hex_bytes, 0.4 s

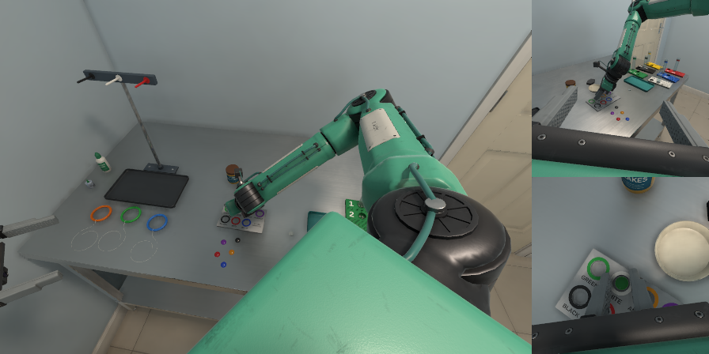R -96 690 504, -26 85 45, 86 -1 51, 24. L -390 400 202, 84 15 52, 50 10 -86, 110. Camera 1513, 0 73 69, 100 0 0

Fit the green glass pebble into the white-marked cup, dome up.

7968B26B2800800800B6D800800800800800800000
